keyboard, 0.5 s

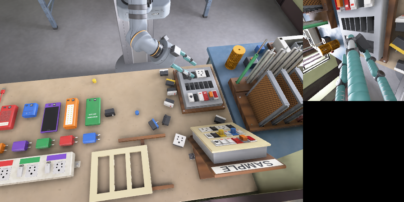R 178 673 547, 75 66 5, -48 60 -64, 52. Base. Camera 773, 0 87 49, 100 -1 0

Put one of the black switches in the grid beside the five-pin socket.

> d84 r3 w22 i32 e11 l21 x9
